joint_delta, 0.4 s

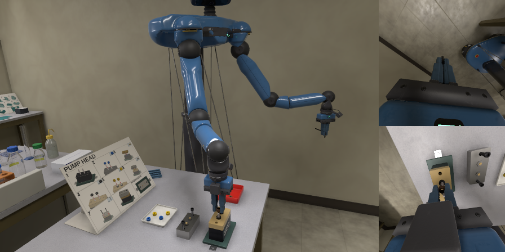R joints 34 26 64 0 -90 33, 503 -500 123, 0 0 -100, -92 -39 0, 17. L joints 31 26 73 0 -99 116, 520 480 177, 0 0 -100, -55 -84 0, 5. Torso joints 790. Base. Camera 1031 -1117 659, -71 66 -26, 69 73 -4

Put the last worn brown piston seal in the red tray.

R470420652500430484495 L500500500500500500495 B500500500
